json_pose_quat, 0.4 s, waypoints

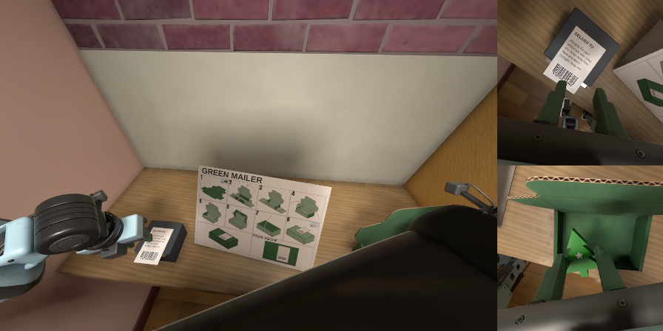R 151 -509 213, 22 1 -98, 7 -100 1, 37. L 392 194 187, 28 -7 -96, 0 -100 7, 36. Base. Camera 114 -25 633, 71 -23 -67, -30 -95 0
{"right": {"position": [0.151, -0.509, 0.213], "rotation": [0.000, 0.993, 0.034, 0.111], "gripper": 0.037}, "left": {"position": [0.392, 0.194, 0.187], "rotation": [0.037, 0.989, 0.005, 0.142], "gripper": 0.036}, "base": [0.000, 0.000, 0.000]}

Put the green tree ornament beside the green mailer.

{"right": {"position": [0.165, -0.497, 0.086], "rotation": [-0.001, 0.997, 0.029, 0.073], "gripper": 0.035}, "left": {"position": [0.393, 0.193, 0.188]}}
